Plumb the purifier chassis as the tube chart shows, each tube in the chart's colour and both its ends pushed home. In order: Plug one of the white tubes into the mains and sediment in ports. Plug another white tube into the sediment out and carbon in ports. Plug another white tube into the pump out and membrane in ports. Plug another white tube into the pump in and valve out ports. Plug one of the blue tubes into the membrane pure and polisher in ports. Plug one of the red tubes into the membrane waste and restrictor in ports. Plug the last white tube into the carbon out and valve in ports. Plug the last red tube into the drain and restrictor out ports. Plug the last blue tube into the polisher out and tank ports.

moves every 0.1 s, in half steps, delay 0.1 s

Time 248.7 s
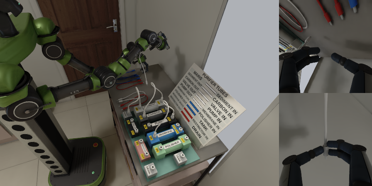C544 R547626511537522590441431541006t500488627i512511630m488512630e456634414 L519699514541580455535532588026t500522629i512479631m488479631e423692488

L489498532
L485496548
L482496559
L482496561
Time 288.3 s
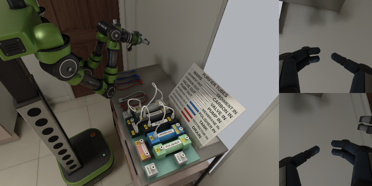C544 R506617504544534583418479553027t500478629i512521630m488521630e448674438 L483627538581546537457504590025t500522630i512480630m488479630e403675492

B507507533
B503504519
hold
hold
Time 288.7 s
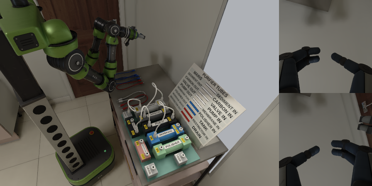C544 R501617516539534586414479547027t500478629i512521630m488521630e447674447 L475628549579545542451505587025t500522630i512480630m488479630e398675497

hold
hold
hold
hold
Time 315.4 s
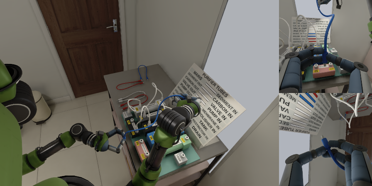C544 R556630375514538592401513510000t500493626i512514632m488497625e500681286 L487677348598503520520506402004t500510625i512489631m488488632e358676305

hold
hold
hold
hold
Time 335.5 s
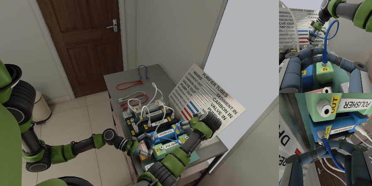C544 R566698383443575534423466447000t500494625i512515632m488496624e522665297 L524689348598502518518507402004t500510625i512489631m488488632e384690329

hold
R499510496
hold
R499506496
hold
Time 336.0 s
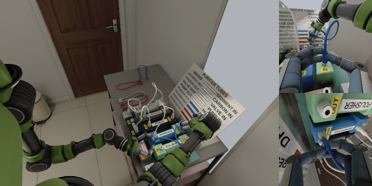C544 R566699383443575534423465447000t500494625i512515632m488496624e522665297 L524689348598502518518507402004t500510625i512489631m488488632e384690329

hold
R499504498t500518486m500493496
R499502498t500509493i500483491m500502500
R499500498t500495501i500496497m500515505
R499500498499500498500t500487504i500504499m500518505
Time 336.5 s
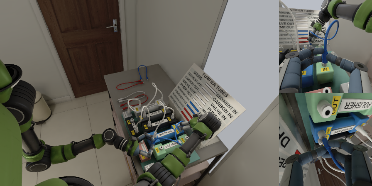C544 R566699383443575534423465447000t500494625i512515632m488498625e522665297 L524689348598502518518507402004t500510625i512489631m488488632e384690329

R498498501497500492500t500485505i500504499m500522506
R497494499495502485500t500488503i500505499m500517503
R499486496488502470500t500496501m500508501
R499480492481504456500i500501500m500501500
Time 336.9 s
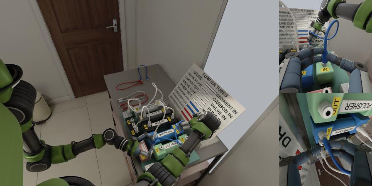C544 R566699383447578533421468448024t500479630i512520630m488520631e520666297 L524689348598503518518507402004t500510625i512489631m488488632e384690329

R497476491474504435500t500501500i500499500
R497476491467504420500m500498500
R494480494465504415500
R494484496466504417500
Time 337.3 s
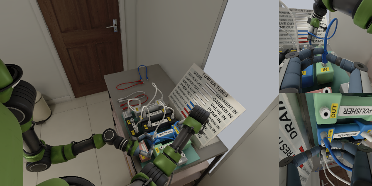C544 R567697382477595521413489453023t500479630i512519630m488519631e511670299 L524689348598502518518507402004t500510625i512489631m488488632e384690329

R500488500472504436500
R506490504482502458500
R516492509490502478500
R521494512
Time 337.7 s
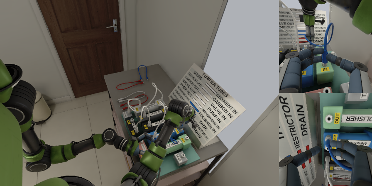C544 R568695382509599508412512454022t500479630i512519630m488518631e504672301 L524689348598502518518507402004t500510625i512489631m488488632e384690329

R523496511
R522498509
R515502506499500498500
R509506501
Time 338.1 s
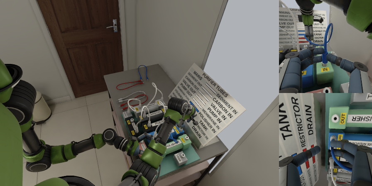C544 R572695384512599507412514454023t500479630i512519630m488521631e506670303 L524689348598502518518507402004t500510625i512489631m488488632e384690329

R504510499
R501512497
R499522496m500498499
R499530496
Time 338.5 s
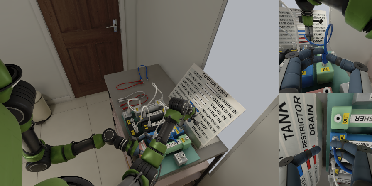C544 R572696384513599506412514454023t500479630i512519630m488519630e506670303 L524689348598502518518507402004t500510625i512489631m488488632e384690329

R498536494
R498540494
R500548494i500502503m500502503
R502552493m500504505
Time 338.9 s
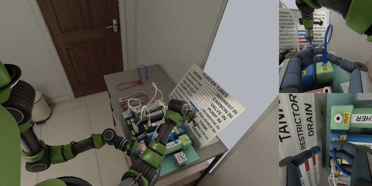C544 R572698384513599507412514454019t500479630i512516627m488515626e506670302 L523689348598502518518507402004t500510625i512489631m488488632e384690329

R503552495i500505506m500506507
Ri500506507m500508508
R504550494i500508508m500510509
Ri500509509m500512510
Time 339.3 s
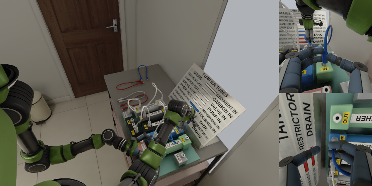C544 R572698384512599507412514454017t500479630i512515626m488513625e506670302 L523688348598502518518507402004t500510625i512489631m488488632e384690329

Ri500510510m500513511
Ri500511511m500515512
Ri500512511m500516512
R502550493i500512511m500517512
R500550494i500513511m500518512
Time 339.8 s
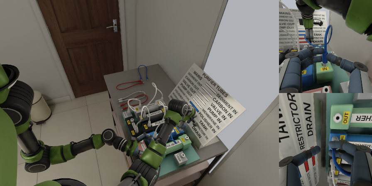C544 R572698384512599507412514454020t500479630i512517630m488516629e506670302 L523688348598502518518507402004t500510625i512489631m488488632e384690329

R501546496i500511508m500516510
R500552494
Rm500516509
Ri500510506
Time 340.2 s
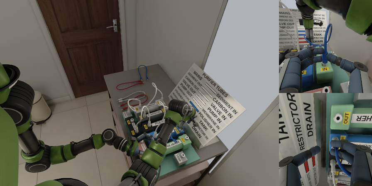C544 R572698384512599507412514454022t500479630i512519632m488518631e506670302 L523688348598502518518507402004t500510625i512489631m488488632e384690329

hold
hold
R499538496t500493500i500519505m500526507
R499522496499500498500t500484504i500531506m500539508
R497512497t500478514i500546513m500553513
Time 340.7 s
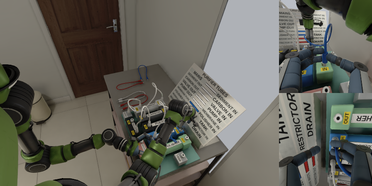C544 R573698384512599507412514454028t500476630i512521632m488520631e507669303 L523689348598502518518507402004t500510625i512489631m488488632e384690329

R492504494500500500500t500477514i500552510m500557510
R479510488i500545506m500551505
R466518482t500491504i500541500m500548498
R456516477t500494501i500540496m500548493
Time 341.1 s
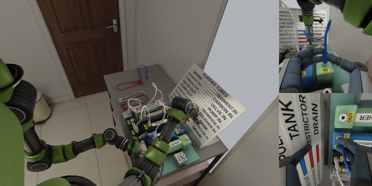C544 R575694385511599508412514455067t500452645i512537646m488535647e508669304 L525689349598503518518507402004t500510625i512489631m488488632e384690329

R455512473t500495501i500542494m500550491
R456506470i500546493m500555489
R459500467t500499500i500548492m500558487 L492496496
R465492465t500501500i500550490m500560485 L493496498499502498500
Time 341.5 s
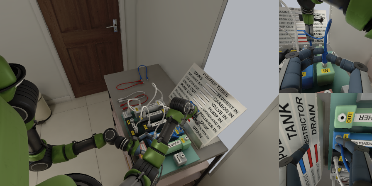C544 R574694384513599509412516455074t500446646i512539648m488537648e505671301 L525689349598503518518507402004t500510625i512489631m488488632e383690328

R477488468i500544489m500552484 L497496505499506498500
R491480473i500534489m500540485 L505496515499510498500
R501474477i500524490m500526488 L511496521501514497500
R513464483i500483504m500501498 L519492525502518493500
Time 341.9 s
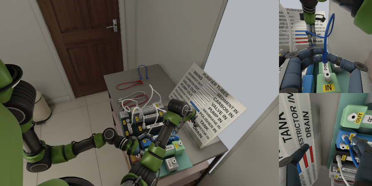C544 R570692378512599508412514454121t500447646i512583639m488587636e505672299 L524688349599502515515507401004t500510625i512489631m488488632e386690328

R515460489i500470509m500493503 L523490524503518489500
R511452490500500500500i500471508m500487505 L527488510503510482500
R504442494i500483503m500482506 L525488494502502480500
R500418494m500479506 L528494484501494478500t500485490i500517489m500518488
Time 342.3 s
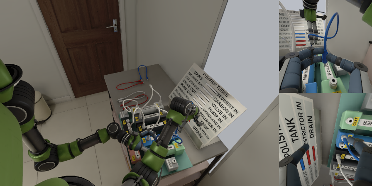C544 R572685377512599508412514454102t500447646i512556646m488577640e507671301 L528687352600496507507507401004t500510625i512489631m488488632e392691330

R499392496m500480505 L532504481503490482500t500483487i500519487m500520486
R499364498505500496500m500482504 L532514487500490487500t500481486i500520486m500521485
R499352498510500492500m500489502 L528518497499490492500t500482488i500519487m500520486
R497356497521500482500m500495501 L520518504497492497500t500486492i500517489m500518489
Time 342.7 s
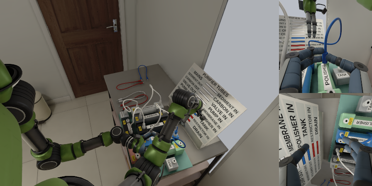C544 R573669377513599509413516454088t500447646i512551646m488554646e511665306 L533687350598486512513506401003t500509624i512489631m488488632e395691332

R494372496530498475500 L514518504497492499500t500488494i500515491m500516490
R494398494533498472500 L507516502
R496422493532498475500 L504516501i500515490
R496444495527498478500 L502516499
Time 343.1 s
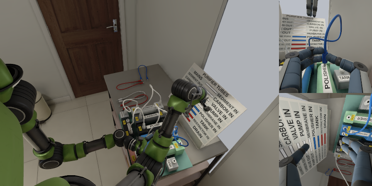C544 R572649377525594523416533457087t500447646i512551646m488551647e510665306 L535690351598486516517505402004t500509625i512489632m488488632e396691332

R499464496520498485500 L502514499
R497478499
R497488499507500496500
L497502499
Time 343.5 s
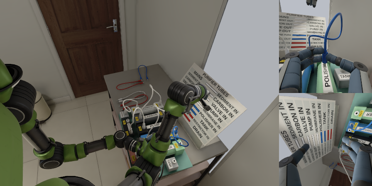C544 R573643377532589533419544460087t500447646i512551646m488551647e509667305 L536692351598486516517505402004t500509625i512489632m488488632e396691333

hold
hold
hold
L482500491
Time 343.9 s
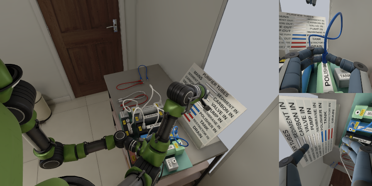C544 R572643377532588534419544461087t500447646i512551646m488551647e509667304 L535692351598486516517505402004t500509625i512489632m488488632e396691333

L465502484501500502500
L446502478501500504500
L439504474502500506500
L441504475
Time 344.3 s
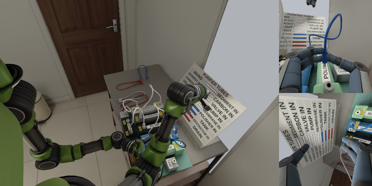C544 R572643377532588534419544461087t500447646i512551646m488551647e509667304 L529693349598487516517506402004t500509625i512489632m488488632e390691330

L453502480
L470502487501500502500
L482500491
hold
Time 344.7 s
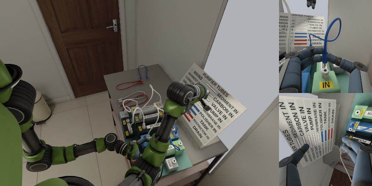C544 R572643377532588534419544461087t500447646i512551646m488551647e509667304 L523694346598489516517506402004t500509625i512489632m488488632e384690329

hold
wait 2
L499500498
L499506498
L501512496499500503500
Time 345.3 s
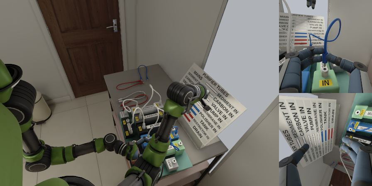C544 R572643377532588534419544461087t500447646i512551646m488551647e509667304 L523694346598489516517506402004t500509625i512489632m488488632e383690328

L499516496
L499518496
L499522498
L499524498
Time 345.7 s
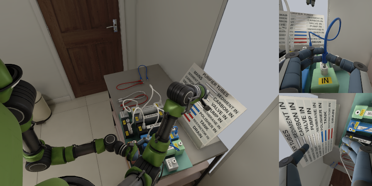C544 R572643377532588534419544461087t500447646i512551646m488551647e509667304 L523696346598490516517506402004t500509625i512489632m488488632e383690329

L499524498t500486491i500516489m500518488
L497524497t500484489i500518488m500520487
Lt500482487i500520486m500521485
L497512497t500482486i500521485m500522484
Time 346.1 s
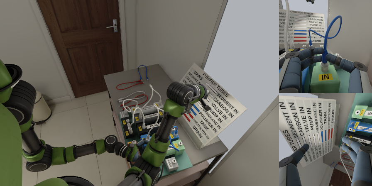C544 R572643377532588534419544461087t500447646i512551646m488551647e509667304 L523698346598490516517506402003t500509625i512489632m488487632e384690329

hold
hold
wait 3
L495512497
L495518497
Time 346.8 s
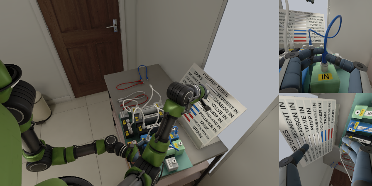C544 R572643377532588534419544461087t500447646i512551646m488551647e509667304 L523699346598490516517506402003t500508624i512489631m488487632e384690329

L495524497
L495530497
L495534497
L495530497
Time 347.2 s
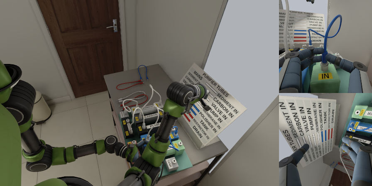C544 R572643376532588534419544461087t500447646i512551646m488551647e509667304 L523700346598489516517506402003t500508624i512489632m488487632e384690329

hold
hold
hold
hold
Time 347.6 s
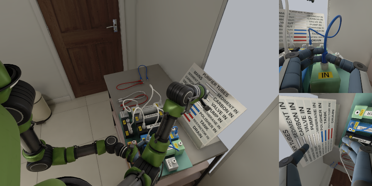C544 R572643376532588534419544461087t500447646i512551646m488551647e509667304 L523700346598489516517506402003t500508624i512488632m488487632e385690329

hold
hold
R501498497
hold
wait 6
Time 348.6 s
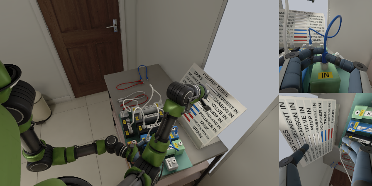C544 R572643376532588534419544461087t500447646i512551646m488551647e509667304 L523700346598489516517506402003t500508624i512488632m488487632e385690329

hold
hold
hold
hold
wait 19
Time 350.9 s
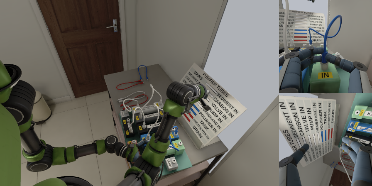C544 R572643377532588534419544461087t500447646i512551646m488551647e509667304 L523700347598489516517506402003t500508624i512488632m488487632e385690329

hold
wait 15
L496518493t500484488i500520486m500521485
L496510493500500500500t500492496i500511492m500512491
L497504492t500506502i500498497m500499496
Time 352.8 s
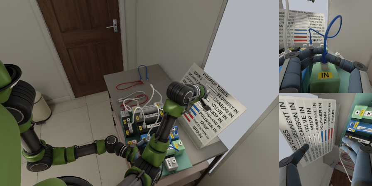C544 R572643377532588534419544461087t500447646i512551646m488551647e509667304 L523700347598489516517506402003t500508624i512488632m488487632e385690329

L498498494t500514505i500491499m500492498
Lt500515505i500491498m500492498
L496492495501500497500i500493499
L481494494t500503501i500497500m500498500
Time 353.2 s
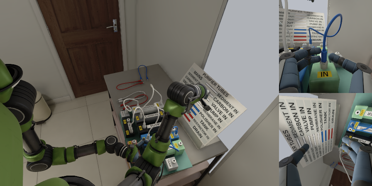C544 R573643376532588534419544461087t500447646i512551646m488551647e509667304 L523700346598490516517506402024t500521629i512480630m488480630e384690329

L458498493i500500501
L423504492
L396506493500500500500i500501500
L377512493497498505500
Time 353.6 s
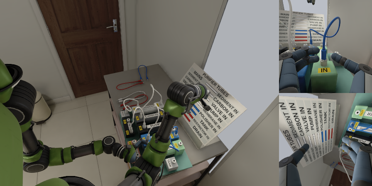C544 R573643376532588534419544461087t500447646i512551646m488551647e509667304 L516700345598489516517507402027t500522629i512478631m488479630e376688326

L370512495494496513500
L370514497489492523500
L377518499485490532500
L392534506484490539500
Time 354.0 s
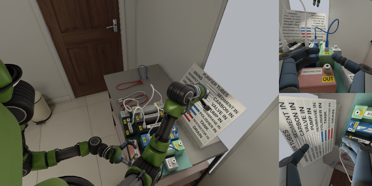C544 R572643376532588534419544461087t500447646i512551646m488551647e509667304 L496702345598497518518505402027t500522629i512479631m488479630e361681315

L412554515484490541500
L444568523487490536500
L473574526489492529500
L492564526492494520500
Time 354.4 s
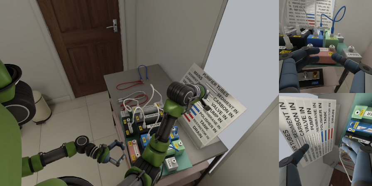C544 R572643376532588534419544461087t500447646i512551646m488551647e509667304 L483711347596519523523501403027t500522629i512479631m488479630e358676305

L501552521
L509532514
L516516509501498502500
L523504507500496500500
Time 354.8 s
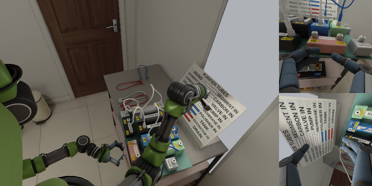C544 R573643377532588534419544461087t500447646i512551646m488551647e509667304 L484719351594526524525500403027t500522629i512479631m488479630e361678305

L527502506500496500500
L530500507500496500500
L532500506500494500500
L532498506
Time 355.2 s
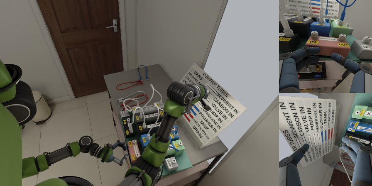C544 R572643376532588534419544461087t500447646i512551646m488551647e509667304 L488719352593526526527500404027t500522629i512479631m488479630e362680310

L530500507500494500500
L537498509500494500500
L542498513500492500500
L549498515t500497500i500502501m500503499
